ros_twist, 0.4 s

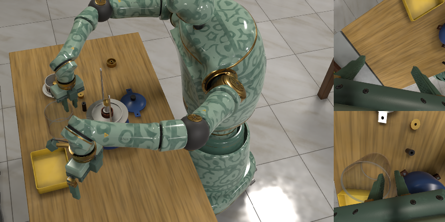R 610 -34 98, 0 0 -100, -93 -38 0, 25. L 607 419 288, -1 -1 -100, -66 -75 2, 110. Base. Camera 636 1118 1361, -22 -62 -75, -96 28 5

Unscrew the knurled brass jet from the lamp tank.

right_twist: {linear: {x: -0.009, y: 0.006, z: 0.099}, angular: {x: 0.00, y: 0.00, z: -0.35}}
right_gripper: {position: 0.025}
left_twist: {linear: {x: 0.000, y: 0.000, z: 0.000}, angular: {x: 0.00, y: 0.00, z: 0.00}}
left_gripper: {position: 0.110}
cmd_vel: {linear: {x: 0.000, y: 0.000}, angular: {z: 0.000}}
